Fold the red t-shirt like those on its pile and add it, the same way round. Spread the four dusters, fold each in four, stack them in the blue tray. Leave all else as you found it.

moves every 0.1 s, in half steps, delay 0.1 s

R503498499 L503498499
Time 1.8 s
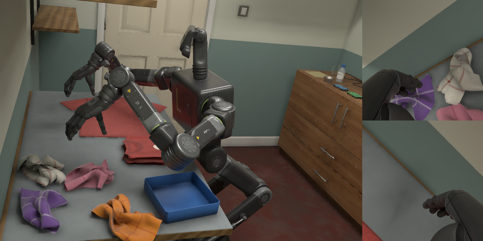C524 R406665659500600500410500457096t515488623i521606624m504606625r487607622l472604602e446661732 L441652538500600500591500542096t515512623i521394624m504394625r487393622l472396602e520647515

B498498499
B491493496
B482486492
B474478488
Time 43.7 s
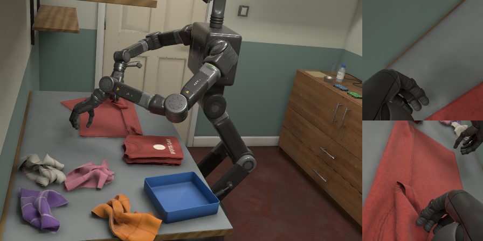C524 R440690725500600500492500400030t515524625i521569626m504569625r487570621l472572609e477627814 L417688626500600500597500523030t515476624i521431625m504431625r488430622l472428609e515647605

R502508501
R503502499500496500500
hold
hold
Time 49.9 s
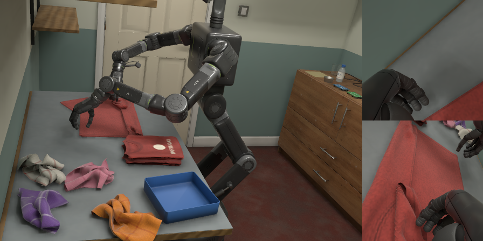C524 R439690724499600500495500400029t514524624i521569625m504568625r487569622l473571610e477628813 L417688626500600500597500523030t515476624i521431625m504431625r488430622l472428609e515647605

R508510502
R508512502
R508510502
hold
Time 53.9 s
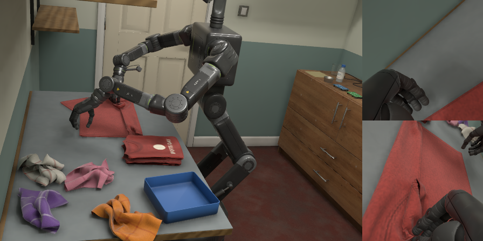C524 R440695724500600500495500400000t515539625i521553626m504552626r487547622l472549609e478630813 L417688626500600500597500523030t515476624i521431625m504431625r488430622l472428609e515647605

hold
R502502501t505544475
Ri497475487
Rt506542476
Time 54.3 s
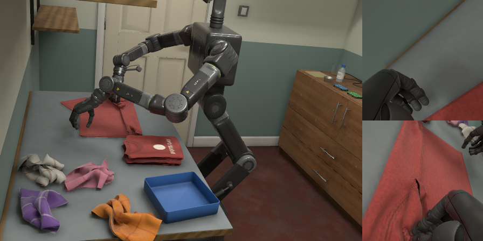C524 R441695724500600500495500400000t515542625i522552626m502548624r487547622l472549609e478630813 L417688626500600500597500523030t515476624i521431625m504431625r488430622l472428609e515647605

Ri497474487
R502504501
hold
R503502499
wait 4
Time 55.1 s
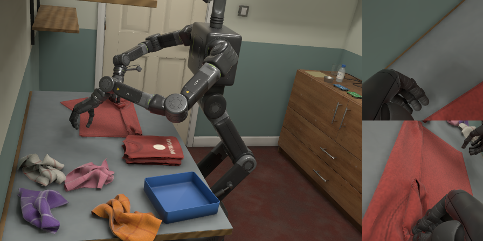C524 R441695724500600500495500400000t515543625i521553627m502548624r487547622l472549609e478630813 L417688626500600500597500523030t515476624i521431625m504431625r488430622l472428609e515647605

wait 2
R498496499
R495492497
R491488495
R490482494
R489478496
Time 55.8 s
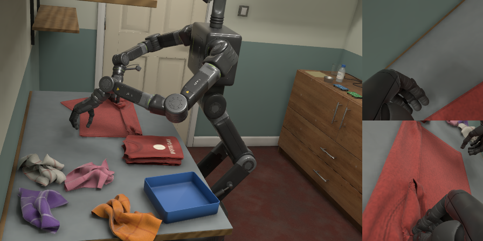C524 R439693724500600500495500400000t515543625i521554627m502548624r487547622l472549609e477629812 L417688626500600500597500523030t515476624i521431625m504431625r488430622l472428609e515647605

R489478496
R490482497
R493484496
R497490498
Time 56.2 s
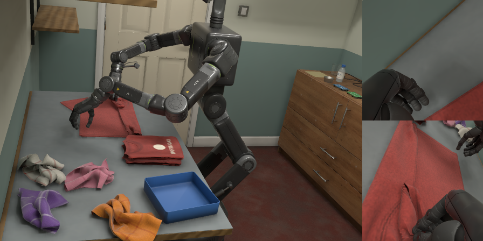C524 R437690723500600500495500400000t515543625i521554627m502548624r487547622l472549609e475628811 L417688626500600500597500523030t515476624i521431625m504431625r488430622l472428609e515647605

hold
hold
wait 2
R504500500
R508504502
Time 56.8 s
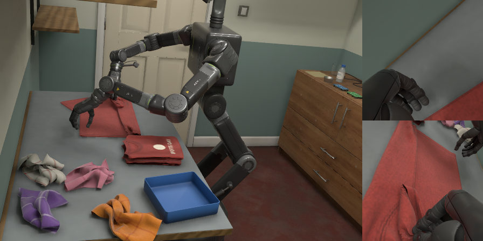C524 R436689723500600500495500400000t515543625i521554627m502548624r487547622l472549609e475628811 L417688626500600500597500523030t515476624i521431625m504431625r488430622l472428609e515647605

R511506504
R513508505497498501500
R513508505
R514510504
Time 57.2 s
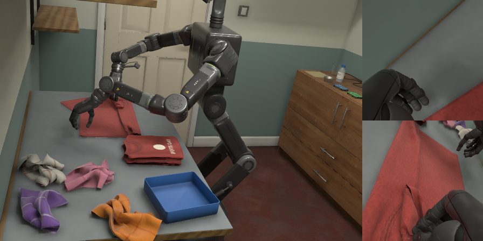C524 R438691724500600499496499400000t515543625i521554627m502548624r487547622l472549609e476629812 L417688626500600500597500523030t515476624i521431625m504431625r488430622l472428609e515647605

R514508504
R514508504
R511506504
R510506503
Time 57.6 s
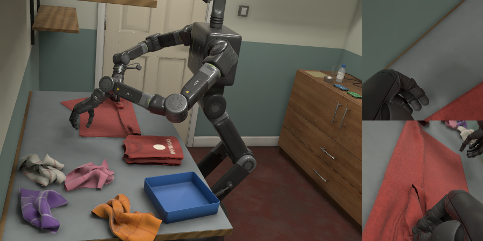C524 R441693724500600499496499400000t515543625i521554627m502548624r487547622l472549609e478629814 L417688626500600500597500523030t515476624i521431625m504431625r488430622l472428609e515647605

hold
hold
hold
R495500497
R489498496
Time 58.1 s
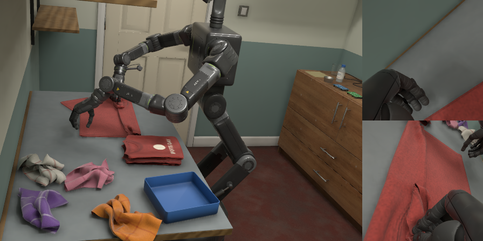C524 R441694725500600499496499400000t515543625i521554627m502548624r487547622l472549609e478630814 L417688626500600500597500523030t515476624i521431625m504431625r488430622l472428609e515647605

R483496493
R483496493502502501500
R482498494
R484498495t505539477i497473487
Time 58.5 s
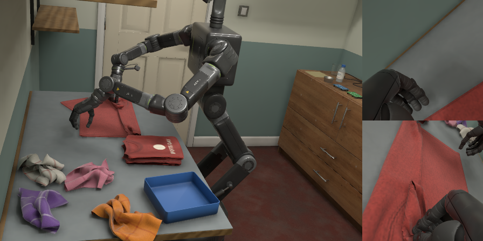C524 R437694723500600500495500400000t515543625i521554627m502548624r487547622l472549609e476630812 L417688626500600500597500523030t515476624i521431625m504431625r488430622l472428609e515647605

R489496496500500500500t504527486i498483493m502498498r500506501l499505501
Rt501502497i499501498m502511501r499517502l499513501
Rt500483500i500514499m501518501r499519501l500520501
Rt500480500i500515498m501516500r500519500l501515500
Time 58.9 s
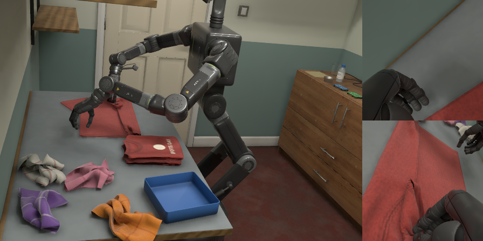C524 R436693723500600500495500400001t515542623i521557626m504558625r486561623l471561610e476630810 L417688626500600500597500523030t515476624i521431625m504431625r488430622l472428609e515647605

Rt500479501i500515499m500513501r501508498
Rt500491500i500506500m500506500r501504499l501505499
Rt500498500
Rt500501500
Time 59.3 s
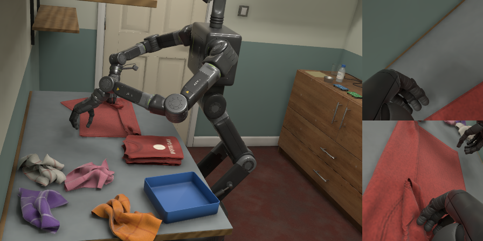C524 R436693723500600500495500400032t515523624i521570625m504570625r487570622l472571609e476630810 L417688626500600500597500523030t515476624i521431625m504431625r488430622l472428609e515647605

Ri500499500
Rt500501500
R502496501
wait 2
R501496498
hold
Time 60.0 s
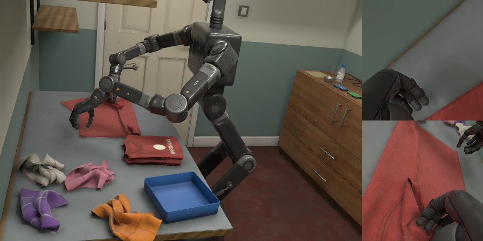C524 R436693723500600500495500400030t515524624i521570625m504570625r487570622l472572609e476630811 L417688626500600500597500523030t515476624i521431625m504431625r488430622l472428609e515647605

hold
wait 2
R494476499500506500500
R486454496500514500500
R476448493500520500500
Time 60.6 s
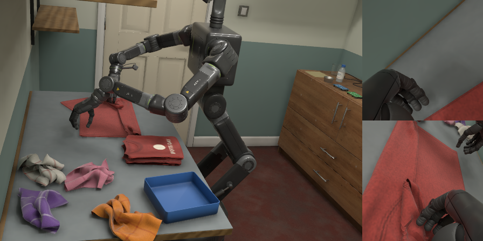C524 R434690723500600500492500400030t515524624i521570625m504570625r487570622l472572609e475629811 L417688626500600500597500523030t515476624i521431625m504431625r488430622l472428609e515647605

R472460493500522500500
R467476490500526500500
R460488488500528500500e486492485
R454494487500532500500
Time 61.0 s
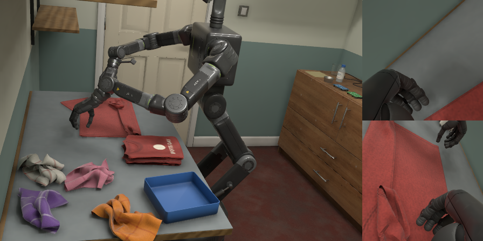C524 R429684721500600500478500402030t515524624i521570625m504570625r487570622l472572609e474627810 L417688626500600500597500523030t515476624i521431625m504431625r488430622l472428609e515647605

R450494487500534500500
R449496484500534500500
R445496484502534501500
R441496482502536501500
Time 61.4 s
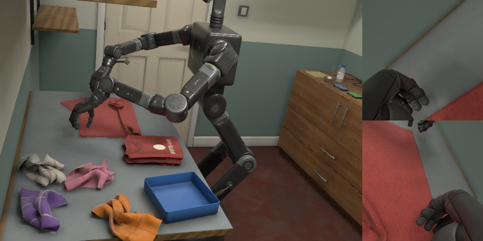C524 R417683718501600500454500411030t515524624i521570625m504570625r487570622l472572609e469627803 L417688626500600500597500523030t515476624i521431625m504431625r488430622l472428609e515646605

R437494481499538502500
R435496480499538502500
R435496480501538503500
R438496479502536501500
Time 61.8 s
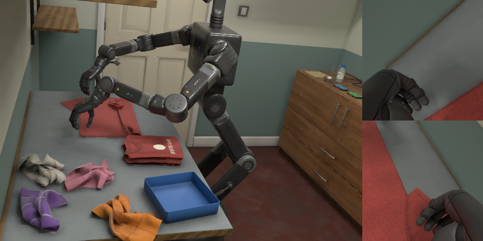C524 R406683715501600500435500424030t515524624i521569625m504570625r487570622l472572609e466628797 L417688626500600500597500523030t515476624i521431625m504431625r488430622l472428609e515646605

R438498482500536500500
R440500483499536502500e479496446
R443504483501534503500
R445508484501532503500
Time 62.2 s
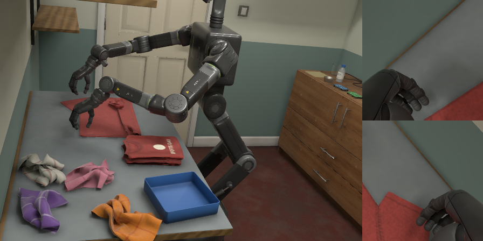C524 R391683711501600500416501446030t515524624i521569625m504570625r487570622l472572609e461628783 L417688626500600500597500523030t515476624i521431625m504431625r488430622l472428609e515647605

R448510486500530500500
R451514485500530500500
R454514487501528503500
R460514488501524503500
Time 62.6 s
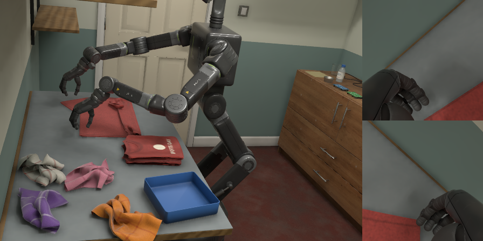C524 R380686708501600500406501466030t515524624i521569625m504570625r487570622l472572609e458628770 L417688626500600500597500523030t515476624i521431625m504431625r488430622l472428609e515647605

R466512491501520503500
R481506493
R494502499500504500500
R501498503
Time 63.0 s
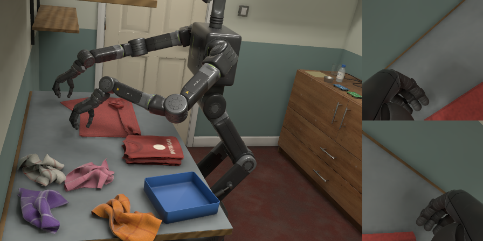C524 R374688706501600500403501476030t515524624i521569625m504570625r487570622l472572609e458628762 L417688626500600500597500523030t515476624i521431625m504431625r488430622l472428609e515647605

hold
hold
R502504501 L500504500
R499508502 L497510498
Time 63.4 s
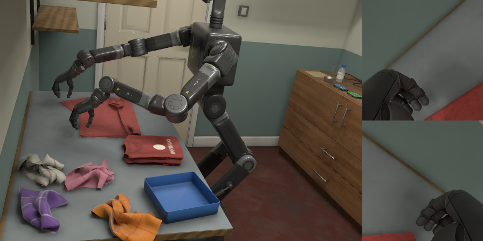C524 R374688706501600500403501477030t515524624i521569625m504570625r487570622l472572609e458628761 L417688626500600500597500523030t515476624i521431625m504431625r488430622l472428609e515647605

R497514501 L497516498
R497514501501500503500 L498516496
R497516501 L498518496
R496514502 L497516498
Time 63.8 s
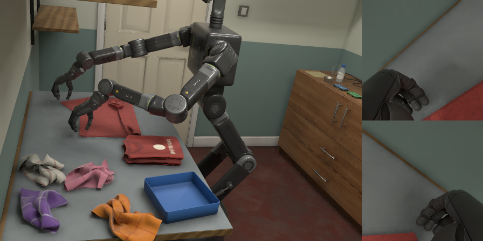C524 R373691706500600500403500477030t515524624i521569625m504570625r487570622l472572609e458628759 L416691625500600500597500523030t515476624i521431625m504431625r488430622l472428609e515647606

R497514501 L497516498
R497510501 L497512498
R499504502 L498506499499498502500
hold
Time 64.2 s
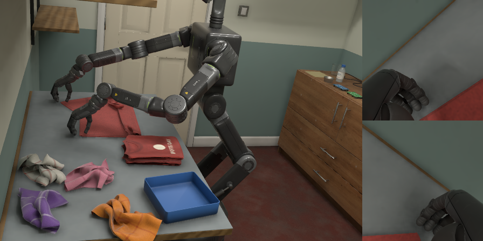C524 R372695706500600500403500477030t515524624i521569625m504570625r487570622l472572609e459629756 L415695624500600500597500523030t515476624i521431625m504431625r488430622l472428609e515648607

hold
hold
hold
R502500501 L502500501
R502502501 L502502501
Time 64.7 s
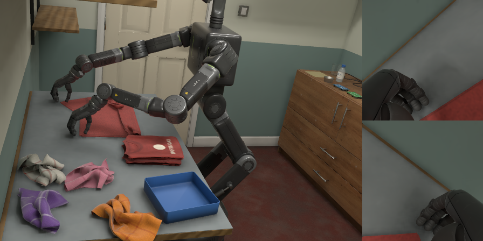C524 R372695706500600500403500477030t515524624i521569625m504570625r487570622l472572609e459629756 L415695624500600500597500523030t515476624i521431625m504431625r488430622l472428609e515649608

R503504499 L502504501
R503504502 L502504501
R503504502 L502506501
R503504502
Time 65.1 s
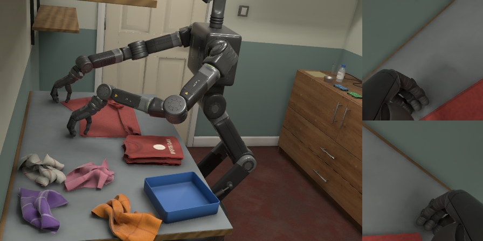C524 R372696706500600500403500476030t515525624i521569625m504570625r487570622l472572609e459630755 L415696625500600500597501523030t515476624i521431625m504431625r488430622l472428609e515649608

R502506501 L503506499
hold
hold
hold
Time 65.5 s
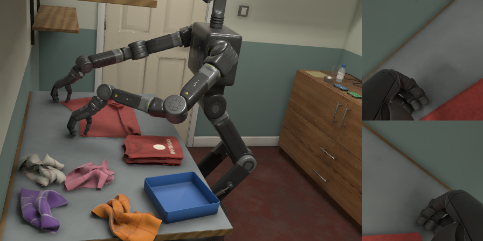C524 R372696706500600500403500477030t515525624i521569625m504570625r487570622l472572609e459630754 L415696625500600500597500523030t515476624i521431625m504431625r488430622l472428609e515649608

R503506502t500504500i500495500m500496500r500494500l500495500 L504506500t500495500i500504500m500505500r500505500l500505500
R505506503 L506506501
R509506505i500495500m500496500r500494500l500495500 L509506501500500500500i500504500m500505500r500506500l500505500
R509506505t500504500i500495500m500496500r500494500l500495500 L509506501t501495500i500505500m500505500r500506500l501506500
R509504505i500495500m500496500r500494500l500495500 L509506501t500495500m500505500r500506500l501506500
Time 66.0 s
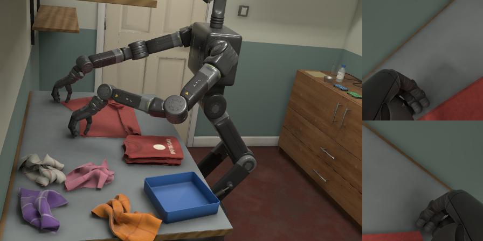C524 R373696706500600500403500477022t515528624i521564625m504566625r487564622l472566609e459630756 L416696625500600500597500523022t515472624i521435625m504436625r488436622l472433609e515649608

R508504502t500503500i500495500m500496500r500494500l500495500 L511506502i500505500m500505500r500506500l500506500
R510506503t500503500i500495500m500496500r500494500l500495500 L511506502t500495500i500505500m500505500r500506500l500506500
R510506503i500495500m500496501r500494500l500495500 L511506502t500495500i500505500m500505500r500506500l500506500
R509506505t501502501i500495500m500496501r500494500l500495500 L509506501t500496500i500505500m500505500r500506500l500506500
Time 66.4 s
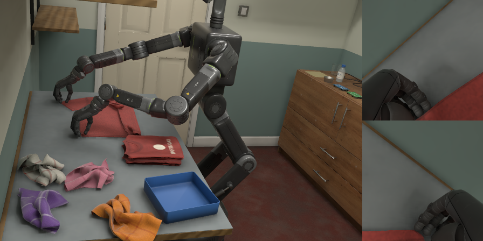C524 R374696706500600500403500477012t515533624i521558626m504561625r487556622l472560609e459631759 L417696625500600500597500523010t515467624i521441625m504442626r488444622l472441610e517649607

R509506505t500502501i500494500m500495500r500494499l500495500 L508506502t500495500i500505500m500506500r500506500l500506500
R510506503t500502501i500494500m500494500r500494499l500495500 L506506501t500495500i500506500m500506500r500506500l500506500
Rt500503500i500494499m500494499l501495500 Lt500495500i500506500m500506500r500505499l500505500
Rt500503500i500493498m500494499l501495500 Lt501494500i500506499m500506499
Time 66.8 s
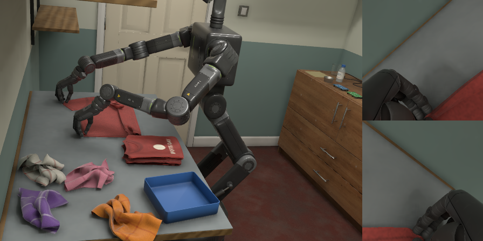C524 R375696706499600500403499477002t515537624i521553626m504556626r487549621l472554609e459631760 L418696625499600500597501523002t514463625i521445626m504448626r487450622l472448610e517650607

Rt500503500m500494499 Lt501497500m500502499
Rt501504501m500495500 Lt502481493i499511495m501507496
Rt501501500i499498499m500499499l500499500 Lt504467484i498518492m501511494
Rt502516494i498489496m501495497 Lt506458476i497522489m501514492
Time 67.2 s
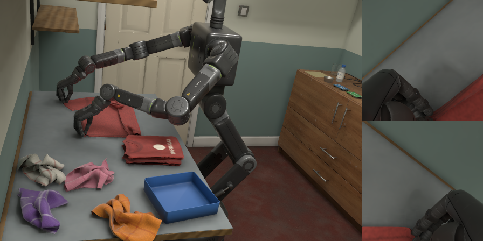C524 R375696706499600500403499477000t514539625i522551626m504551626r487547621l473550609e459631760 L418696625499600500597501523000t515460625i521453624m504450626r487453621l472451610e517650607

R502508504t504531485i497481491m501489494 L503506499
Rt506540477i497475487m501486493
hold
Rt507535479i497482490 Lm501515493
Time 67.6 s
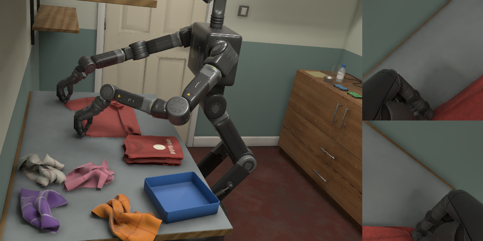C524 R375696707500600500403500477000t514544623i521545624m505552626r487547621l473549609e459631760 L418696625499600500597501523000t514458624i522453625m504450626r487453621l472451610e517650607

Rt506534480
hold
Lt507462478i497520489m502514492
hold
R504504498 L504506498
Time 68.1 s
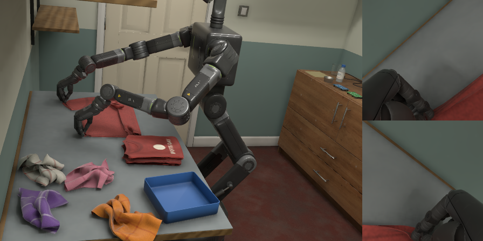C524 R375696707499600501403499477000t512547622i521545624m508552627r487547621l473549609e459631761 L418695626499600500597501523000t513454623i521453625m503450627r487453621l472451610e517650607

R510484499499500502500 L505498499500500500500
R518462501t508530482 L510488499
R524444507498500503500 L513480501499500502500
R532438509498500503500 L517474503500500504500
